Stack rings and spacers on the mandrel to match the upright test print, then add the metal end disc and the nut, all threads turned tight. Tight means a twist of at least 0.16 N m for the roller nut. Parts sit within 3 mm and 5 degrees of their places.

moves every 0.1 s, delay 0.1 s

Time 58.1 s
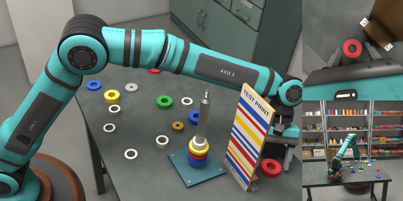C542 R592700402493589456401500515067

hold
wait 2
R499483501
R498467502
R492450507
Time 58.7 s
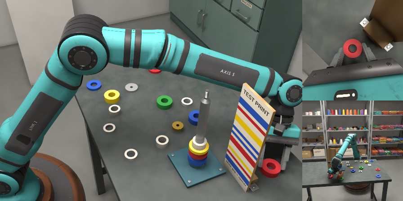C542 R592699402493589456401500515055

R484445512
R477444518
R472446522
R470449525
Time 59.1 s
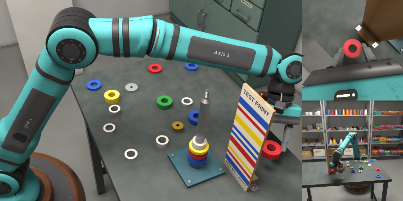C542 R587680406493590456401500515055

R468450526
R467451525
R466451524
R466450521
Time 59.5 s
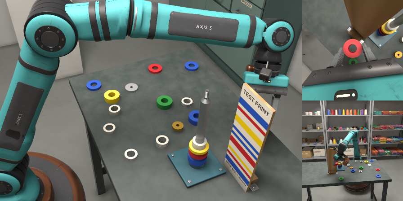C542 R576662416493589456401500515055

R465449517
R464448510
R463448503
R461450494
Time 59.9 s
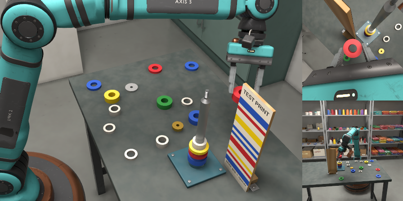C542 R563643422493589456401500515055

R460454486
R458463475
R458475468
R462489469
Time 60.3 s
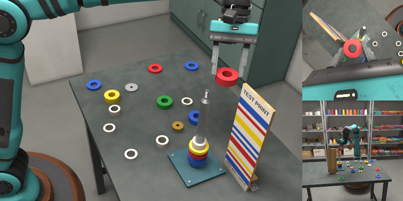C542 R549627417493590456401500515055

R470498475
R483502485
hold
hold
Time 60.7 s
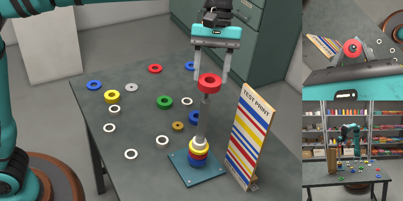C542 R538625408493590456401500515055

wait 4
R498499500
hold
hold
hold
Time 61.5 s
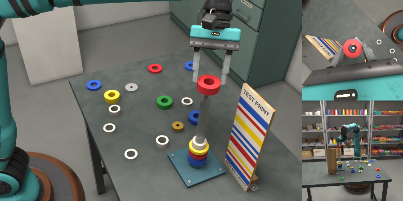C542 R538625407493589456401500515055

R498510500
R498520500
R498527500
R498528501
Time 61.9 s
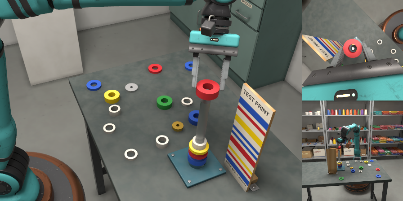C542 R537630407493589456401500516055

R498532501500500499500
R498537501500500498500
R499542500500500497500
R499545500500500497500
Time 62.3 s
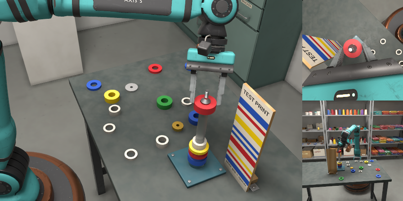C542 R537643407494589456401501516055

R499547500
R498546501500500498500
R498543501
R498539501
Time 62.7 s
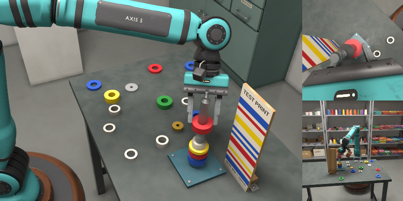C542 R537661407496589455401504516055

R498530500
R498520500500500500518
R498509500
hold
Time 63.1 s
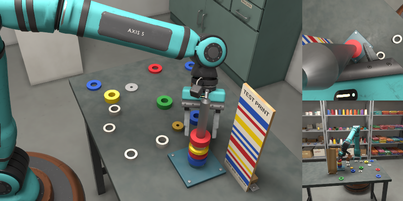C542 R537672407497589455401505516072

hold
hold
hold
R497496516
R495495533500500500484
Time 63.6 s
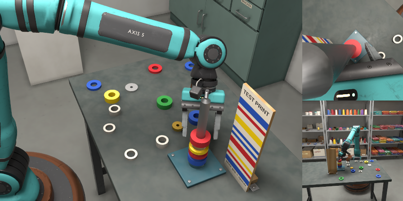C542 R537672407497589455401504516073

R494497550
R494503556500500501500
R496512559
R498519559501500502500
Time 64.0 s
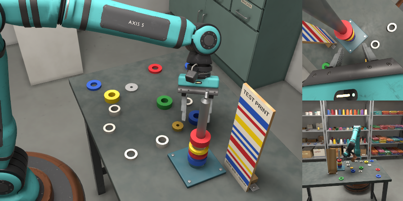C542 R535673425496589455401504516057

R499523558
R500524557
R500524557501500501500
R500525557
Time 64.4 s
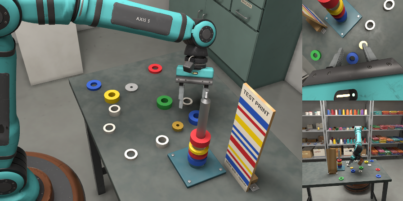C542 R536681447495589455401502515057

R500525557501500502500
R500524556
R500521550
R500517540
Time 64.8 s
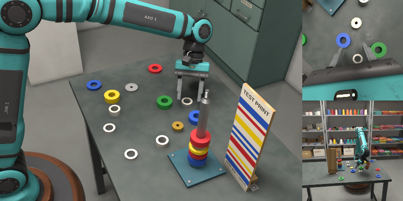C542 R536691468493589456401500515057

R499510524
hold
hold
hold
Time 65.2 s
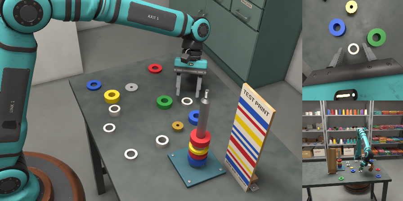C542 R536694476493589456401500515057

hold
hold
hold
R500499500
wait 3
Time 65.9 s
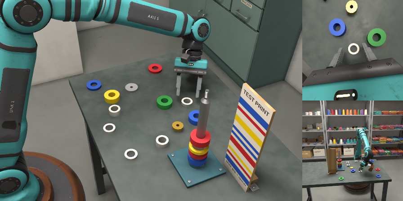C542 R536695476493590456401500515057

R499509499
R499518500
R499521500
R499516500
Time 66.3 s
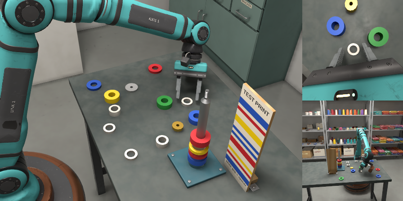C542 R536699476493590456401500515057

hold
R499502500
hold
R500499500500500500472
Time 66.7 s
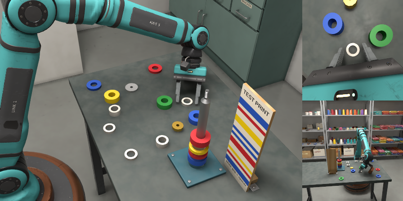C542 R536702476493590456401500515057

hold
hold
hold
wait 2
R499483500
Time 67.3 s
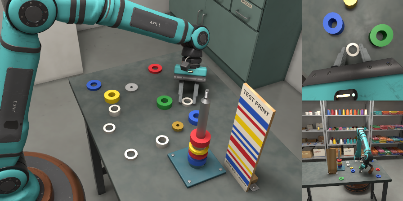C542 R536702476493590456401500515039

R499467498
R499451489
R499447477
R500446467
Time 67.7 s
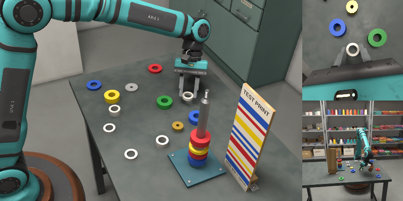C542 R536693475493590456401500515039

R500449462
R500451460
R500451458
R499451458
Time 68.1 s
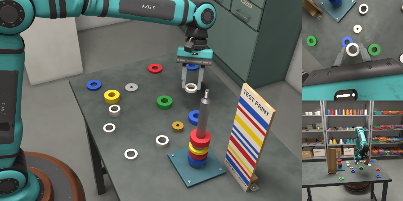C542 R537674462493590457401500515039

R500451458
R500452458
R500452458
R499452458
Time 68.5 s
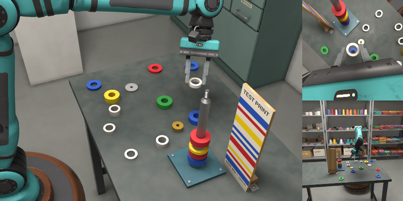C542 R537656446493590457401500515039

R499452458
R500453457
R500456455
R499461451
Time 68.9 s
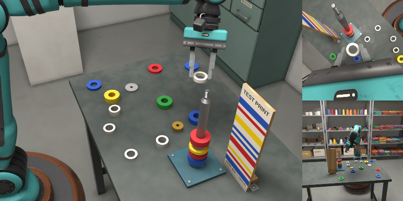C542 R537638430493590457401500515039

R499469449
R499482453
R499495462
R499500477
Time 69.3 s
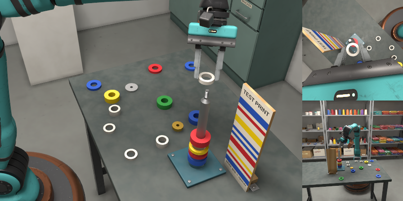C542 R537627412493590457401500515039

hold
hold
hold
hold
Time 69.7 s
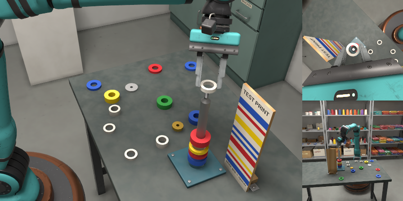C542 R537627406493590456401500515039

hold
hold
hold
R498499501
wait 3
R498509501
R498519500499500500500
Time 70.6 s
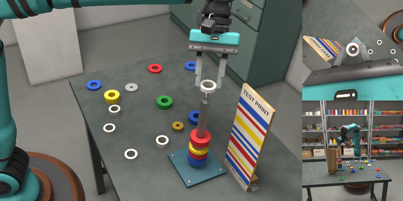C542 R537627406493590456401500515039

R498526500
R499526500498500500500
R499527501498500500500
R499531501498500499500
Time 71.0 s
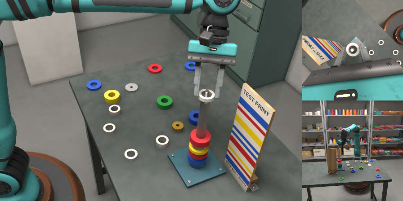C542 R537636406493589455401500515039

R499536501499500498500
R498540500500500497500
R498542500500500497500
R498543500
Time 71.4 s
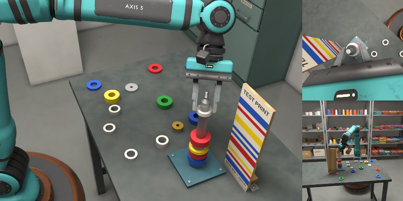C542 R537649406494588453401502516039

R499540501500499498500
R499535501
R498525501
R498517500500500500518
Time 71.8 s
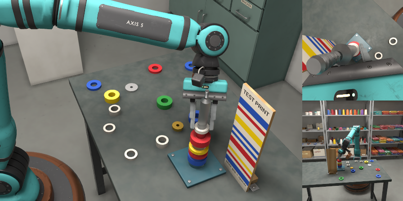C542 R537665406497588453401504515039

R498508500
hold
hold
hold
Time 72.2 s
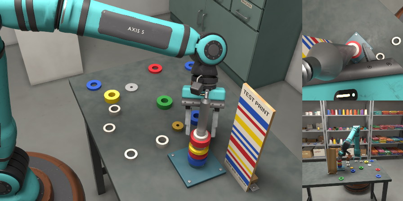C542 R537670406497588453401504515057

hold
R497497516500500500516
R495495532
R494495549
R495498555501500500500
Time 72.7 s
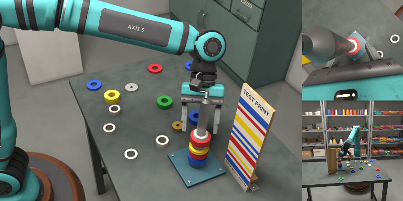C542 R537669411497588453401504515073

R499504559
R502509560501500501500
R504513560
R504514559501500501500
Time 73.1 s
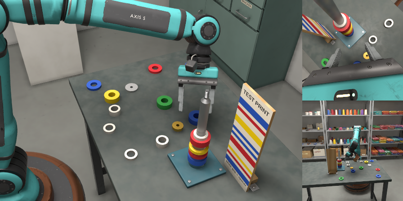C542 R536670432496588453401504515073

R504513559
R504513559
R505514559501501501500
R504514559
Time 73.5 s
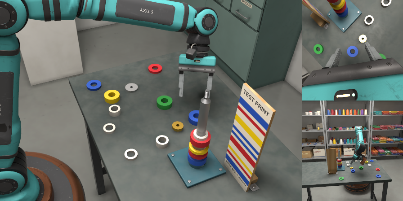C542 R538675455496588454401503515073

R505513559
R504514559501500500500
R505513559
R505514558501500501500
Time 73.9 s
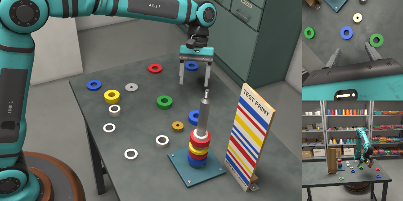C542 R540681477495589454401502516073

R505514558
R505514558
R504513559501500500500
R504513558
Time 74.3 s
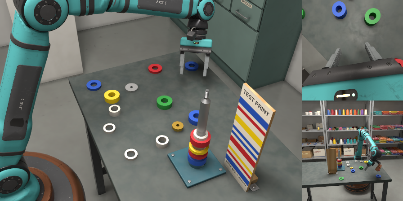C542 R542686499494589454401501516073

R505514558501499501500
R505513557
R504512551
R503509540501500500500
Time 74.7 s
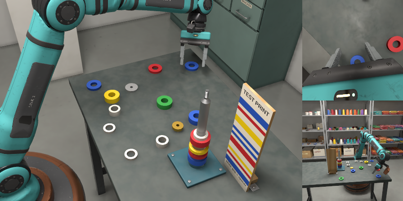C542 R544692521493589455401500515073

R502505524
hold
hold
R499498499
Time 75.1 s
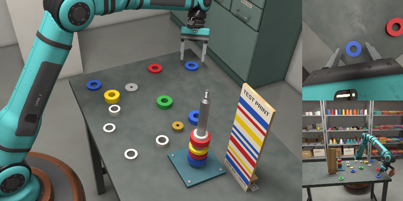C542 R545695532493589455401500515073

hold
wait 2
R500499498
hold
hold
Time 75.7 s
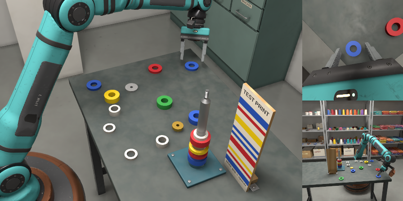C542 R545695532493589456401500515073

hold
R500508499
R500517499
R500520499
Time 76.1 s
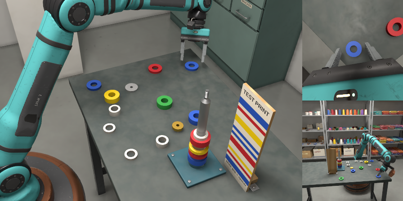C542 R546696531493589456401500515073

R499515500
R499507499
hold
hold
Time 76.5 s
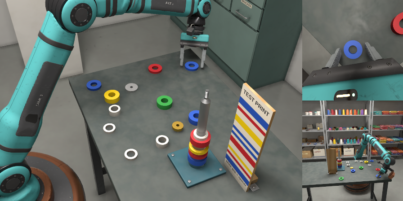C542 R546702531493589456401500515073

R500499500500500500472
hold
hold
R499499499
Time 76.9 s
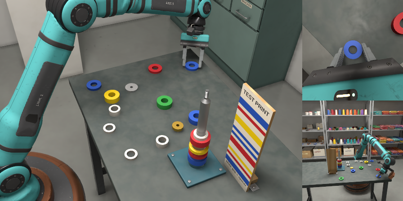C542 R546702532493589455401500515054

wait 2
R499486499
R499474497
R499465485501497500500
R498465471501494500500
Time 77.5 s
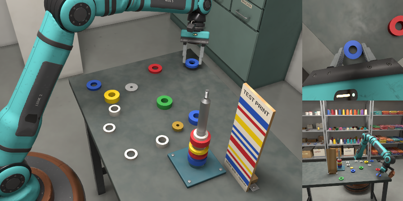C542 R545697531493589456401500515054

R497465457500492500500
R497465450500492499500
R497465447500492499500
R496465446500492500500
